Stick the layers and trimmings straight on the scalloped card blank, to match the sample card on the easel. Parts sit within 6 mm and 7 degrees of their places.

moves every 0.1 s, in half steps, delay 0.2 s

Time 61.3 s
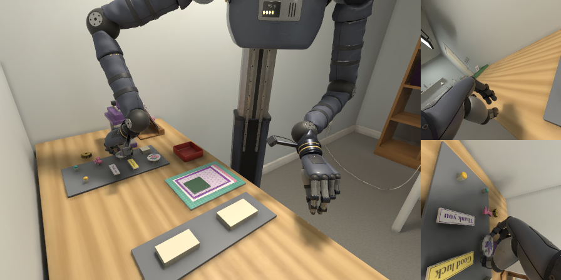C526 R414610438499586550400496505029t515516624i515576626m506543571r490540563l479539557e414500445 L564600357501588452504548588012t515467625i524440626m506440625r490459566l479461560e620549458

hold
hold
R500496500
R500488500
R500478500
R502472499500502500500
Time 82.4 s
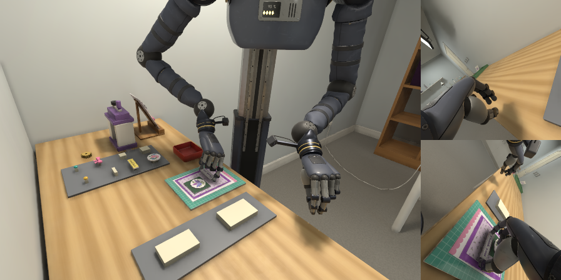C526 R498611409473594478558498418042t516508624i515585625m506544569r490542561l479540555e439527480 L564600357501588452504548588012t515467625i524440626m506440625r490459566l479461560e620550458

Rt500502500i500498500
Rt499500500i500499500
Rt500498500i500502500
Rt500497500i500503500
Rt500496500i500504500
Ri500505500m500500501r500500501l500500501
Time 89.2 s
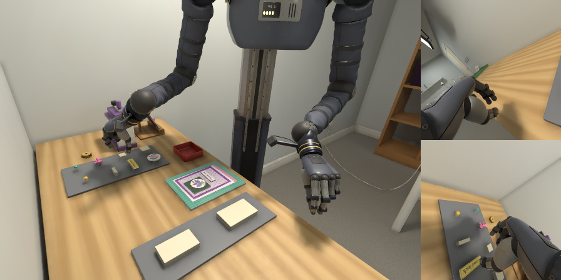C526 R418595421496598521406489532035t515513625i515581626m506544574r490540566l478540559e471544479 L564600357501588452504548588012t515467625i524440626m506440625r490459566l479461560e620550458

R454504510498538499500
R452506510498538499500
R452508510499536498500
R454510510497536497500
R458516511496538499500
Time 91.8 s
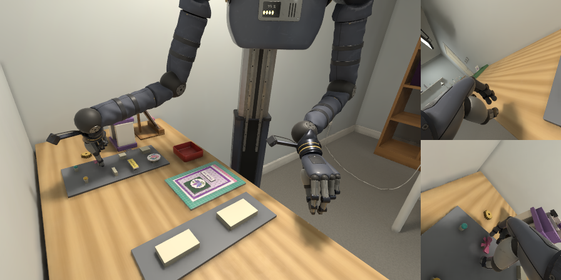C526 R398610426511598513441496580028t515516625i515575626m506544574r490540566l478540559e464547455 L564600357501588452504548588012t515467625i524440626m506440625r490459566l479461560e620549458

Rt500504500i500499500
Rt500501499i500498499
Rt500503499i500495499m500500498r500500499l501500499
Rm500500497r500500497l501500498
Rt500504500i500495500m500500497l500500497
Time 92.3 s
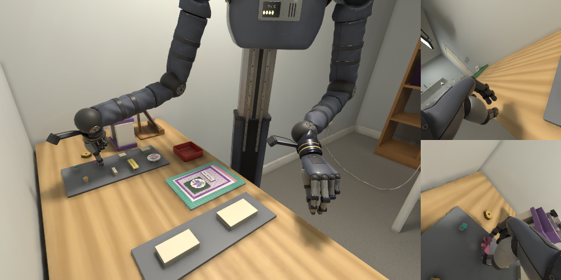C526 R398610426511598513441496580023t515519624i515572625m506544574r490540566l479540559e464547455 L564600357501588452504548588012t515467625i524440626m506440625r490459566l479461560e620549458

Rm500500497r500500497
Rt500505499r500501498l500500498
Rt501505499m500500498r500501498
hold
R500498500
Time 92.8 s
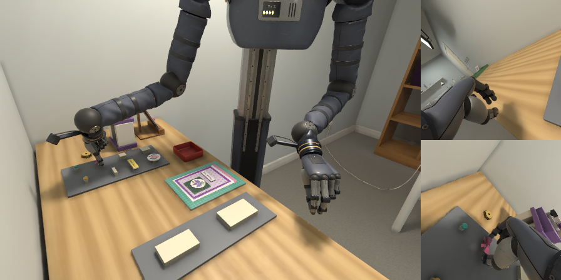C526 R398610426511598513441496580023t515520624i515571626m506544569r490541561l479540555e464547455 L564600357501588452504548588012t515467625i524440626m506440625r490459566l479461560e620549458

R500492500
R500484500
R500476500e493498511
R508470500501490498500
R523468498501476498500
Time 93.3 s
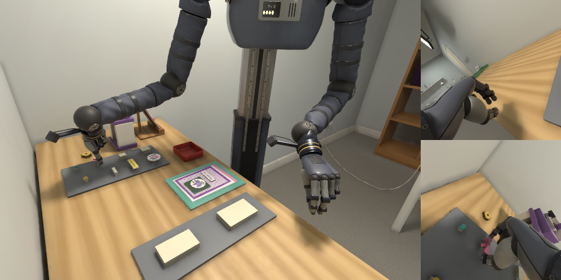C526 R398606426511598513441496580023t515520624i515572626m506544569r490541561l479540555e464547456 L564600357501588452504548588012t515467625i524440626m506440625r490459566l479461560e620549458

R537472494500466500500
R544478491500462500500
R546484492500462500500
R548490492500462500500t499504500i501495499
R548492492500462500500e517490552
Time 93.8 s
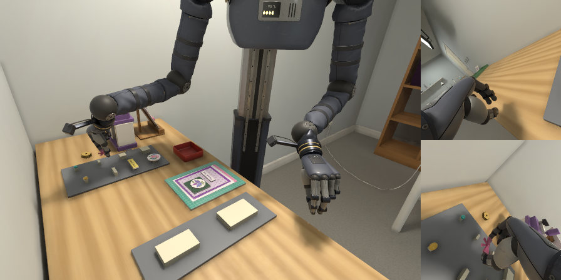C526 R407600424507598516420496560023t515520624i515572626m506544569r490541561l479540555e469547468 L564600357501588452504548588012t515467625i524440626m506440625r490459566l479461560e620550458

R548492490500462500500e502484554
R548492490500462500500e489478557
R548494492500462500500e488476553
R548496492500464500500e496478546
R548496492500464500500
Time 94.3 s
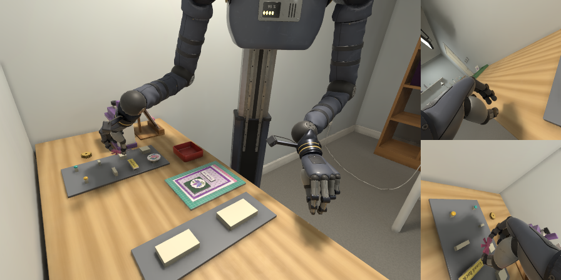C526 R420598422500598518404495528023t514519625i515571626m506544569r490541561l479540555e470542483 L564600357501588452504548588012t515467625i524440626m506440625r490459566l479461560e620550458

R548494492500462500500
R548496490499462498500
R548496490499462498500
R548498492500462500500
R548498492500462500500
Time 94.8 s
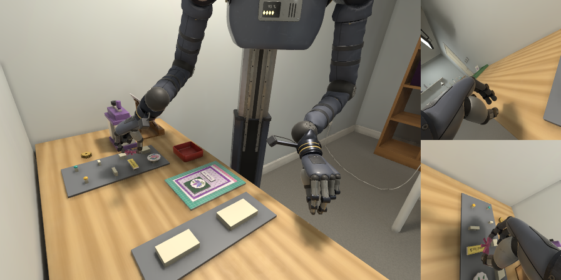C526 R432596420495598517400496493023t514519625i515571626m506544569r490541561l479540555e470537493 L564600357501588452504548588012t515467625i524440626m506440625r490459566l479461560e620550458

R550498493500462500500t501505499i500496499e484476527
R550500493500462500500e481476524
R548500492500462500500e482478520
R548500492498464499500e483478518
R548500492498464499500
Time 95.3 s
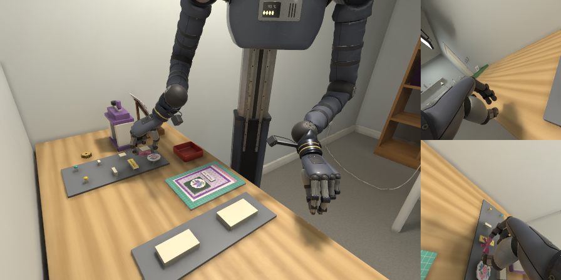C526 R445596417488598514409495458023t515520624i515571625m506544569r490541561l479540555e466531500 L564600357501588452504548588012t515467625i524440626m506440625r490459566l479461560e620550458

R548500492501462498500
R548500492501462498500
R548500492500462500500
R548502492500462500500
R548502492500462500500
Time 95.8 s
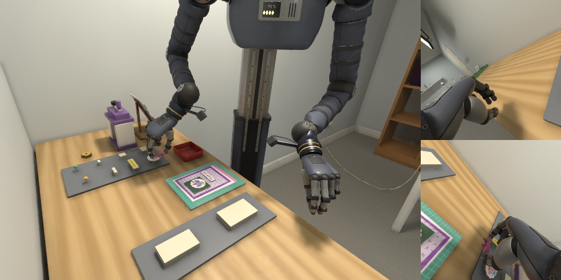C526 R458596415484598510429496430023t515520624i515571625m506544569r490541561l479540555e462526503 L564600357501588452504548588012t515467625i524440626m506440625r490459566l479461560e620549458

R548502492500462500500e471488494
R548502492500462500500e469490492
R548504492501462498500e472492490
R548504492501464498500e474494489
R548504492498464499500e473494484
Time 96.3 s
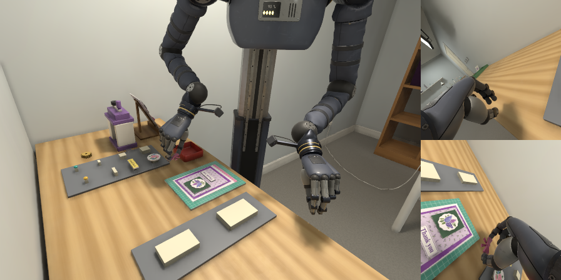C526 R471597412482598504458496409023t515520624i515571625m506544569r490541561l479540555e455524501 L564600357501588452504548588012t515467625i524440626m506440625r490459566l479461560e620550458

R548504492498462499500e474496482
R546504492500462500500
R546506492500462500500
R548508492501462498500
R548508492501462498500
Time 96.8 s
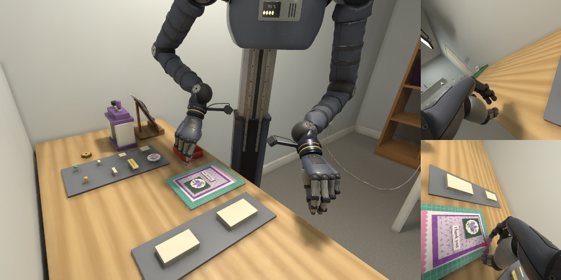C526 R484598410481598497492495400023t515520624i515571625m506544569r490541561l479540555e448523496 L564600357501588452504548588012t515467625i524440626m506440625r490459566l479461560e620550458

R545506494500462500500e484506475
R545508494500462500500
R545510494500462500500
R546512492501462498500
R544514491501462498500
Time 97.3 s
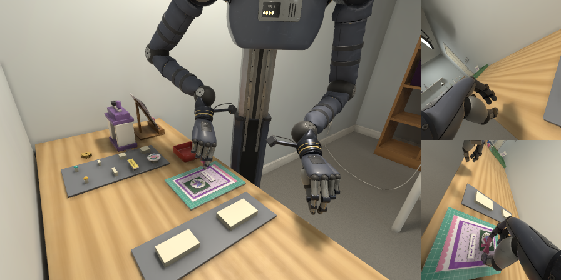C526 R497600408483598491527495404023t515520624i515571625m506544569r490541561l479540555e443525489 L564599357501588452504548588012t515467625i524440626m506440625r490459566l479461560e620550458

R541520493500464500500
R537526494500464500500
R528522495501470498500
hold
hold
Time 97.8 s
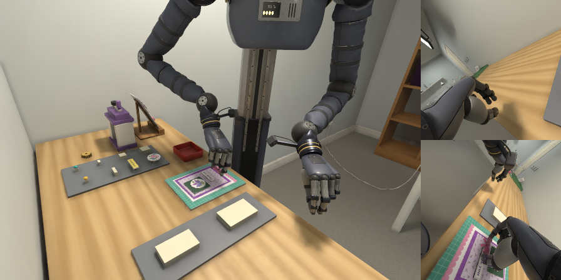C526 R507606406488598486557495418023t515520624i515571625m506544569r490541561l479540555e439528477 L564600357501588452504548588012t515467625i524440626m506440625r490459566l479461560e620550458

R502498501500500500500
hold
R500500500
R500506500
R500516500502500499500
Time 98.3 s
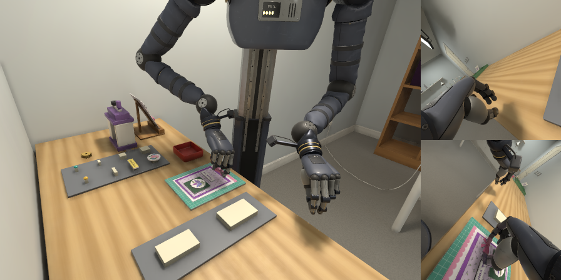C526 R507606406488598486558495419023t515520624i515571625m506544569r490541561l479540555e439528476 L564600357501588452504548588012t515467625i524440626m506440625r490459566l479461560e620550458

R502522499
R500522500
R500516500
R500508500
hold
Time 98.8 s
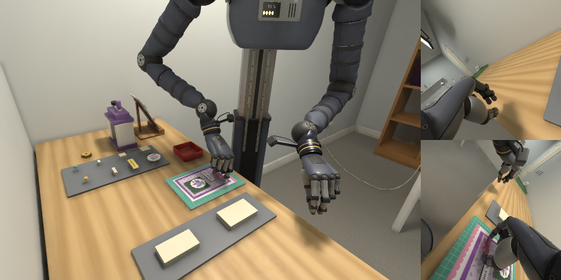C526 R508611406489598487558496419023t515520624i515571625m506544569r490541561l479540555e441530476 L564600357501588452504548588012t515467625i524440626m506440625r490459566l479461560e620550458

hold
Rt500503500i500497500
Rt500501500i500499500
Rt500499500i500501500
Rt500498500i500502500
Rt500497500i500503500
Rt500496500i500504500
Ri500505500m500500503r500500502l500500502
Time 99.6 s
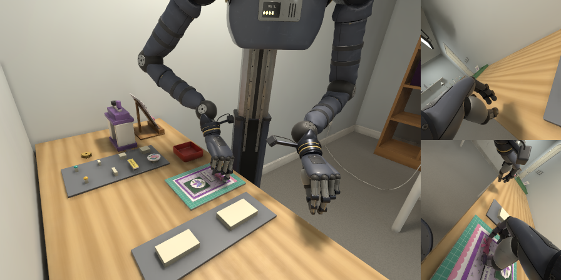C526 R508611406489598487558496419025t514518624i515573626m506544568r490541561l479540555e441530476 L564600357501588452504548588012t515467625i524440626m506440625r490459566l479461560e620550458

Rm500500504l500499502
Rm500500504l500499502
Rm500500503r500500502l500500502
hold
Rr500500502l501500502
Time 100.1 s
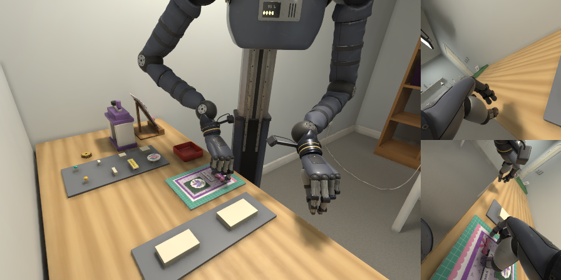C526 R508611406489598487558496419031t514515624i515578626m506544573r490541564l478539558e441530476 L564600357501588452504548588012t515467625i524440626m506440625r490459566l479461560e620550458

hold
Rr500499501
Rr500499501
R500498500
R503484497
R506472491498500499500
R516476478495500496500
R522492465495500496500
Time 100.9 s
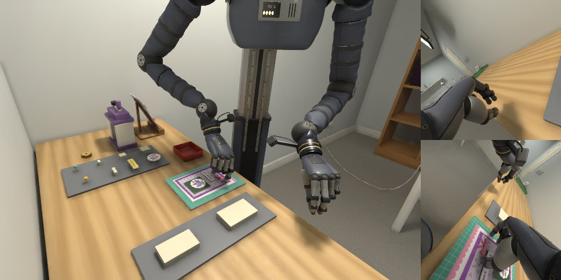C526 R508608405489598486558495419031t514514624i515578626m506544574r490540566l479539560e440530475 L564600357501588452504548588012t515467625i524440626m506440625r490459566l479461560e620550458

R518508472497500497500
R510516486497500497500
R503518497
R500516500
Rt502502500
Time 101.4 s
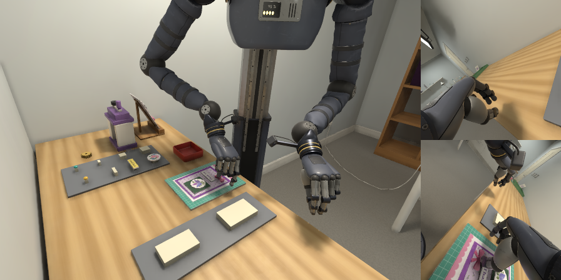C526 R512609399491598483558491419033t513513624i515578626m506544574r490540566l479539560e443533473 L564600357501588452504548588012t515467625i524440626m506440625r490459566l479461560e620550458

R496514499
Rt504502501
Rt505503501
R496506499
R496474499t506504500
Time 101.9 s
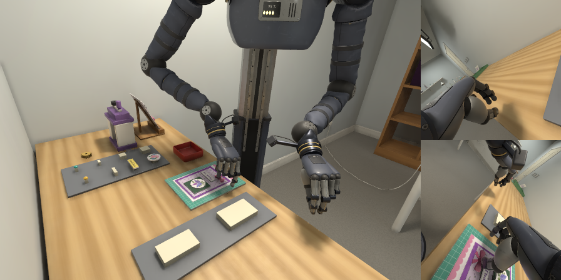C526 R512609399491598484558492419033t512513624i515578626m506544574r490540566l479539560e444533473 L564600357501588452504548588012t515467625i524440626m506440625r490459566l479461560e620550458

R498440499t506503500e472480496
R500448500t501501500
R499480502t498499500
hold
Rt498499500
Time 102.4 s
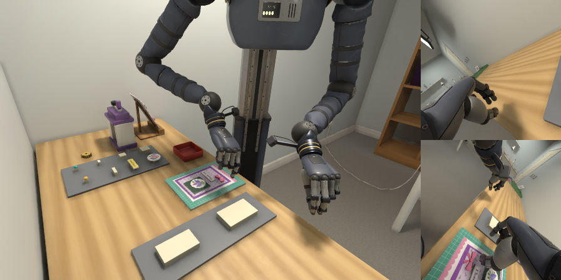C526 R512600399491598483558491419030t517516625i515578626m506544574r490540566l479539560e440531472 L564600357501588452504548588012t515467625i524440626m506440625r490459566l479461560e620550458

R501500498t499499500
Rt499496501i501504501m500500505
R500500500t499488501i503512501m499502521
Rt500480500i505521500m498522542
Rt500478498i507521498m500555543
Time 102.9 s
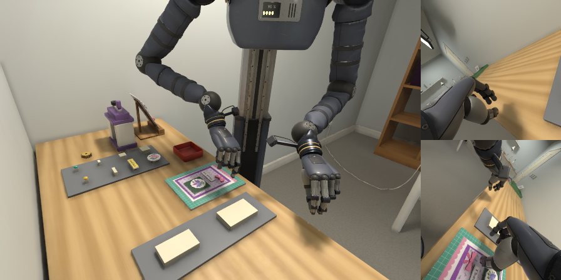C526 R512600399491598483558491419038t515510625i516584627m506543582r490540566l479539560e440531472 L564600357501588452504548588012t515467625i524440626m506440625r490459566l479461560e620550458

Rt500484497i506512498m501553527
Ri504506498m502535508
Rm501517500
hold
Ri500501500
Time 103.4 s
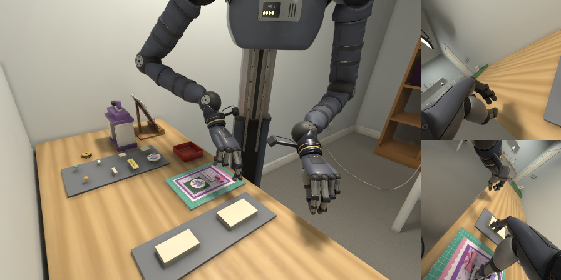C526 R512600399491598483558491419096t515488623i524605624m506602626r490540566l479539560e440531472 L564600357501588452504548588012t515467625i524440626m506440625r490459566l479461560e620550458

hold
R494496500500504500500t500511502i500489502m500494500
R475482501498518499500t500517502i500488501m500488500
R455474504499530498500t500515501i500487500m500488500
R446474508499536496500t500511500i500490500m500488500
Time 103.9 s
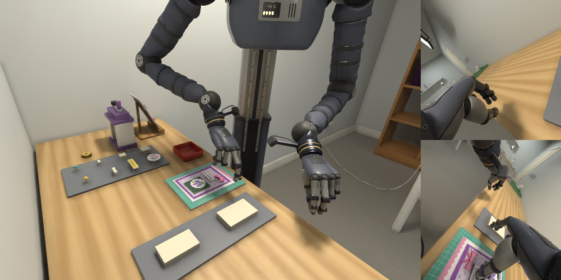C526 R509599399491598483553491416086t515497625i524596626m506600625r490540566l479539560e440530475 L564600357501588452504548588012t515467625i524440626m506440625r490459566l479461560e620550458

R440480508499538498500t500510500i500488500m500488500
R438486508499538498500t500514500i500488500m500488500
R438490506499538498500t500512500i500489500m500488500
R436492505499538498500t500510500i500488500m500488500
R436492507498538499500t500509500i500488500m500488500e514482539
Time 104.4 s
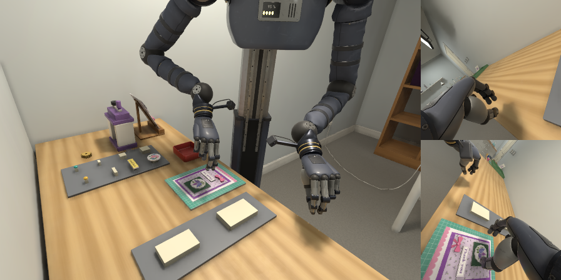C526 R493594401489598486521488403048t515517625i524578626m506581625r490540566l479539560e441524488 L564600357501588452504548588012t515467625i524440626m506440625r490459566l479461560e620550458

R438492508498538499500t500509500i500494500m500488500e517486536
R438494508499538498500t500504500i500494500m500495500e520488534
R436496507499538498500i500499500e520492532
R436496507499538498500t501508498i499494499m500496499r500500499l500500499e519494528
R436496507499538498500t500502499i500498499m500499499r499500500l500501500e521496522
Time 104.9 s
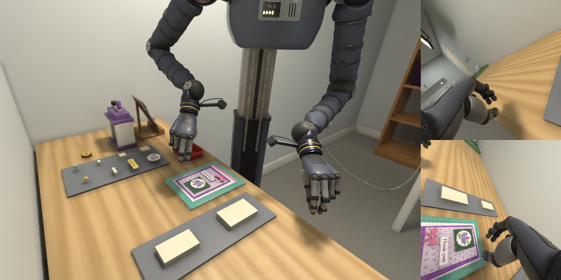C526 R476592403487598489486487402025t515526625i524566626m506567625r490540566l479539560e445520498 L564600357501588452504548588012t515467625i524440626m506440625r490459566l479461560e620549458

R436496505499538498500t501508498i499495499m500496499r500500499l500500499e522498518
R436498507498538499500t500498501i500501501m500500501r500500501l500500501e521502516
R436498505498538499500i500502501m500500501
R436500505499538498500
R436500507499538498500
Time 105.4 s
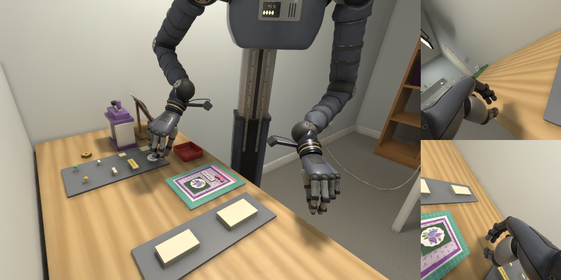C526 R458591406486599492452486413019t515530624i523564626m506565625r490540566l479539560e451520503 L564600357501588452504548588012t515467625i524440626m506440625r490459566l479461560e620550458

R436500507499536498500
R436498507499536498500e511510497
R436500507499538498500e510514492
R436500505499538498500e511516489
R436502505499538498500e510518486
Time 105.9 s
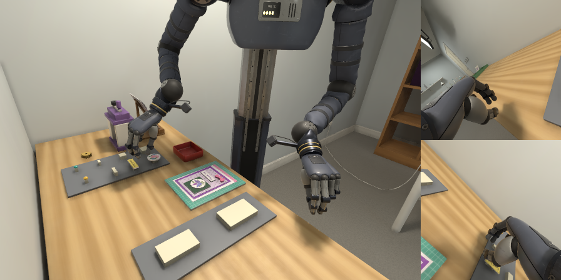C526 R441591408487599496425487435021t515529625i523565626m506565625r490540566l479539560e455522503 L564600357501588452504548588012t515467625i524440626m506440625r490459566l479461560e620550458

R434502507499538498500
R434502507499538498500
R436502505499538498500
R436504507499538498500
R436504507499538498500e498522470
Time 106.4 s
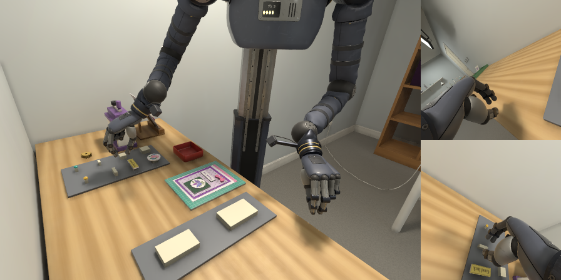C526 R424592410489599498407489466021t515529625i523565626m506565625r490540566l479539560e457528498 L564600357501588452504548588012t515467625i524440626m506440625r490459566l479461560e620549458

R436504507501538498500
R434504507501536498500
R436506507499536498500
R436508507499538498500
R436510505499538498500e488518453
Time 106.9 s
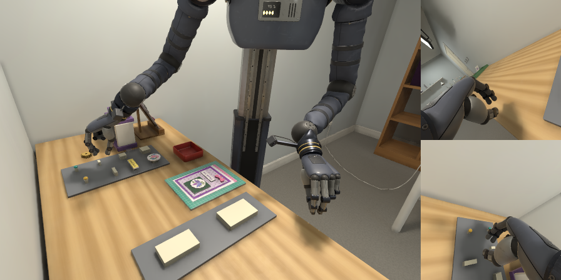C526 R406593412492600501400492500021t515529625i523565626m506565625r490540566l479539560e457534489 L564599357501588452504548588012t515467625i524440626m506440625r490459566l479461560e620550458

R436510505499538498500e484514452
R436514507499538498500e485514448
R438518508501538498500e486514444
R445524506501536498500e485512442
R457524505498530499500
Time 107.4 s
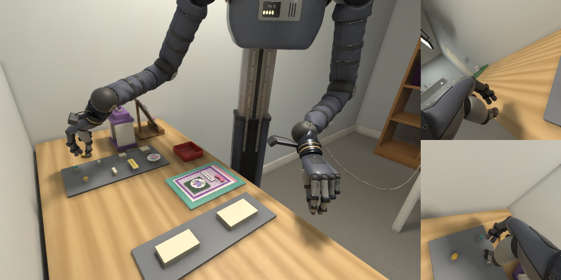C526 R389597414495600502406495535021t515529625i523565626m506565625r490540566l479539560e453538475 L564600357501588452504548588012t515467625i524440626m506440625r490459566l479461560e620549458

R477514502500516500500
R494504500500506500500
hold
hold
R498510501
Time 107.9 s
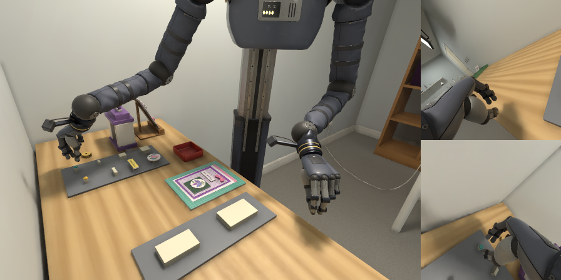C526 R383601415497600502413496548021t515529625i523565626m506565625r490540566l479539560e451540468 L564600357501588452504548588012t515467625i524440626m506440625r490459566l479461560e620549458

R494524500499502502500
R494530498
R496528499500502500500
R499526502502502501500
R500522500
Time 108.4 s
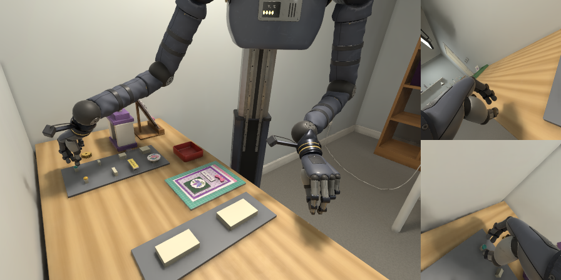C526 R382606415496600502413496550021t515529625i523565626m506565625r490540566l479539560e452540466 L564600357501588452504548588012t515467625i524440626m506440625r490459566l479461560e620549458

R501514498
hold
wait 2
Rt500506500i500494500m500495500
hold
Rt500506500i500493500m500494500
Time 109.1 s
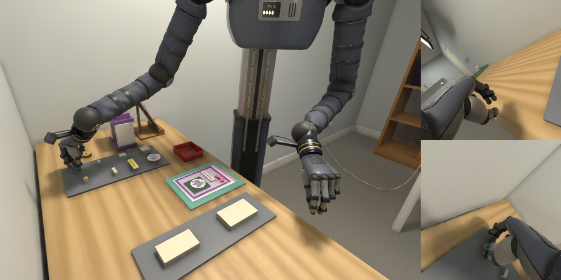C526 R382610415496600503413495550020t515529625i523565626m506565625r490540566l479539560e452541464 L564600357501588452504548588012t515467625i524440626m506440625r490459566l479461560e620549458

Rt500501500i500493500m500494500
R499500502i500493500m500494500
Ri500493499m500494499
Rt500506499i500498499m500499499r500500499l500500499
Rt500510497i499498498m500499498r500500497l500500498
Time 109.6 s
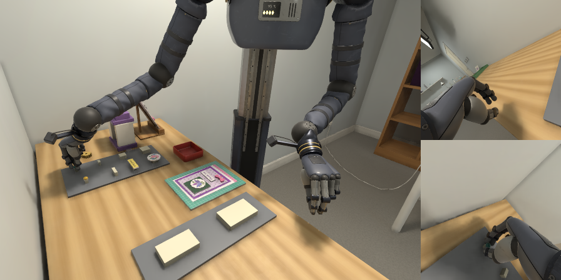C526 R382610415496600503413495550007t515533625i524554626m506556626r490540566l479539560e452541464 L564600357501588452504548588012t515467625i524440626m506440625r490459566l479461560e620549458

Ri499499499l501500497
Rt500508498r500500497
Rt501506498i499497499m500496498r500500497l501500497
Rr500500497
hold
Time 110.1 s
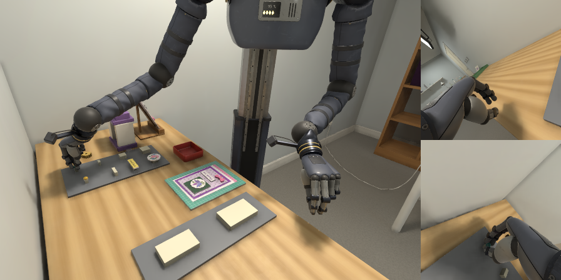C526 R382610415496600503413495550005t515536624i524555626m506557625r490540563l479539557e452541464 L564600357501588452504548588012t515467625i524440626m506440625r490459566l479461560e620549458

R500498500m499497499r500501498l500501499
R500492500
R500484500
R500474500t500506499r499501499l500501499
R510470494500492500500
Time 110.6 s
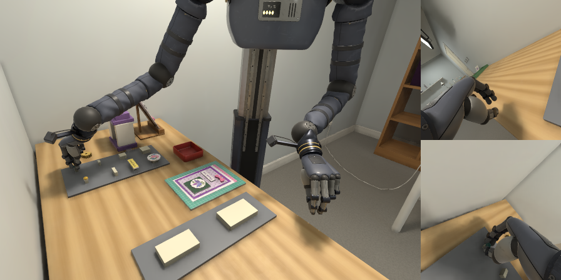C526 R382609415496600503413495550005t515535624i524554626m506557625r491541560l479540554e452541465 L564600357501588452504548588012t515467625i524440626m506440625r490459566l479461560e620549458

R525468486500476500500t500505499
R538474481500466500500e502490546
R544480477500462500500r500500501
R547486473500460500500
R547488473501460498500
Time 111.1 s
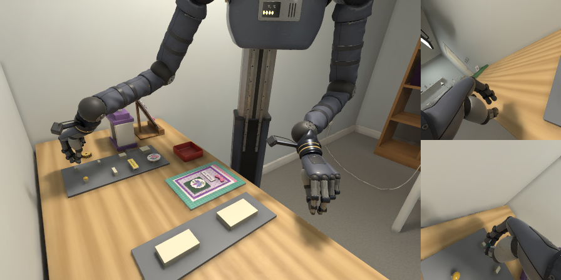C526 R388601412495600502406495533005t515535625i524554625m506557625r490541559l478541554e453539474 L564600357501588452504548588012t515467625i524440626m506440625r490459566l479461560e620550458

R546490475499462498500
R548492478498462499500
R549494478500462500500e494482531
R549494480500462500500
R549494480500462500500
